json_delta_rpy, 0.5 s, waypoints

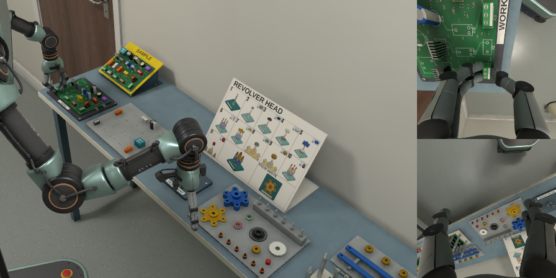R 509 -357 244, 0 0 -100, 0 100 0, 126, tips 0 -75 146, 12 74 147, -12 74 147. L 225 606 23, 2 1 -100, -92 -40 -3, 9, tips 0 13 145, 12 -13 146, -12 -12 147. Base. Camera 229 -1244 1245, 27 72 -64, 95 -30 6

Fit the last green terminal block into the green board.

{"right": {"position": {"x": -0.1, "y": -0.2, "z": 0.0}, "rotation": {"roll": 0.0, "pitch": -0.1, "yaw": 0.0}}, "left": {"position": {"x": 0.1, "y": -0.2, "z": 0.0}, "grip": 0.13, "thumb": {"thumb_x": 0.0, "thumb_y": 5.0, "thumb_z": 0.3}, "index": {"index_x": 0.0, "index_y": -4.5, "index_z": 0.2}, "middle": {"middle_x": 0.0, "middle_y": -4.6, "middle_z": 0.3}}, "base": {"forward": -0.1, "left": -0.1, "turn_left": 0.0}}
